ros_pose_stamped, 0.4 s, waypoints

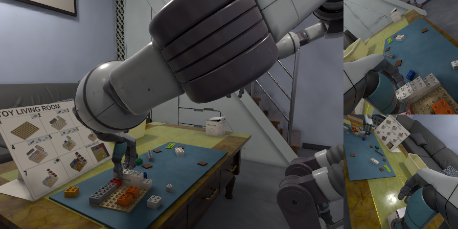R 543 -458 276, 0 0 -100, 70 71 0, 50, tips 22 23 153, 30 93 155, 6 93 154. L 636 361 61, 3 -2 -100, -26 97 -2, 27, tips 23 -33 153, 34 -82 154, 9 -80 155. Camera 105 865 369, 55 -82 -16, -83 -56 1
right_pose: {position: {x: 0.5427, y: -0.4583, z: 0.2762}, orientation: {x: 0.380, y: 0.925, z: 0.001, w: 0.001}}
right_gripper: {position: 0.0499}
right_thumb: {thumb_x: 0.0217, thumb_y: 0.0227, thumb_z: 0.1531}
right_index: {index_x: 0.0298, index_y: 0.0930, index_z: 0.1548}
right_middle: {middle_x: 0.0059, middle_y: 0.0930, middle_z: 0.1544}
left_pose: {position: {x: 0.6363, y: 0.3611, z: 0.0606}, orientation: {x: -0.131, y: 0.991, z: -0.010, w: 0.015}}
left_gripper: {position: 0.0272}
left_thumb: {thumb_x: 0.0228, thumb_y: -0.0333, thumb_z: 0.1533}
left_index: {index_x: 0.0338, index_y: -0.0817, index_z: 0.1544}
left_middle: {middle_x: 0.0090, middle_y: -0.0802, middle_z: 0.1548}

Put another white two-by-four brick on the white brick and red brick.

right_pose: {position: {x: 0.5427, y: -0.4582, z: 0.2762}, orientation: {x: 0.380, y: 0.925, z: 0.001, w: 0.001}}
right_gripper: {position: 0.0496}
right_thumb: {thumb_x: 0.0217, thumb_y: 0.0230, thumb_z: 0.1531}
right_index: {index_x: 0.0298, index_y: 0.0932, index_z: 0.1549}
right_middle: {middle_x: 0.0058, middle_y: 0.0929, middle_z: 0.1544}
left_pose: {position: {x: 0.6352, y: 0.3589, z: 0.0578}, orientation: {x: -0.131, y: 0.991, z: -0.011, w: 0.015}}
left_gripper: {position: 0.0121}
left_thumb: {thumb_x: 0.0238, thumb_y: -0.0425, thumb_z: 0.1512}
left_index: {index_x: 0.0333, index_y: -0.0783, index_z: 0.1537}
left_middle: {middle_x: 0.0086, middle_y: -0.0748, middle_z: 0.1529}
